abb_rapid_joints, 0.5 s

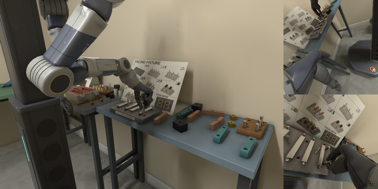R joints 28 -36 -44 110 -45 -51 36, 314 -86 898, 0 0 -100, 97 -25 0, 3, tips 16 37 124, 24 55 125, 7 56 125, -10 43 56, -22 41 51. L joints 78 -13 30 93 24 -115 -151, 52 322 837, 0 0 -100, -70 71 0, 96, tips 15 12 123, 21 -106 124, 4 -106 125, -13 -107 122, -28 -104 102. Torso joints 735. Base. Camera -251 -640 1203, 68 67 -30, 69 -72 -4
T_ROB_R: MoveAbsJ [27.6,-36.3,-44.1,110.5,-45.3,-51.4,36.0], vmax, fine, tool0;
T_ROB_R: g_MoveTo 3.4;
T_ROB_R: Set_thumb [15.5,36.9,124.1];
T_ROB_R: Set_index [24.0,55.1,125.4];
T_ROB_R: Set_middle [6.6,55.5,125.2];
T_ROB_R: Set_ring [-10.1,43.3,55.7];
T_ROB_R: Set_little [-21.7,41.4,51.4];
T_ROB_L: MoveAbsJ [77.9,-12.7,29.7,92.9,23.7,-114.8,-150.8], vmax, fine, tool0;
T_ROB_L: g_MoveTo 96.0;
T_ROB_L: Set_thumb [15.1,12.0,123.1];
T_ROB_L: Set_index [21.1,-105.7,124.2];
T_ROB_L: Set_middle [4.0,-106.2,125.3];
T_ROB_L: Set_ring [-12.5,-106.9,121.5];
T_ROB_L: Set_little [-28.1,-104.4,102.2];
Set_torso [735.5];
Set_base [0.0,0.0,0.0];

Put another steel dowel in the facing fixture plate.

T_ROB_R: MoveAbsJ [28.5,-35.0,-44.6,109.3,-44.0,-52.7,35.2], vmax, fine, tool0;
T_ROB_R: g_MoveTo 0.0;
T_ROB_R: Set_thumb [16.3,44.6,121.9];
T_ROB_R: Set_index [22.9,50.8,123.8];
T_ROB_R: Set_middle [6.1,52.0,124.0];
T_ROB_R: Set_ring [-10.3,43.7,55.3];
T_ROB_R: Set_little [-21.4,41.3,51.4];
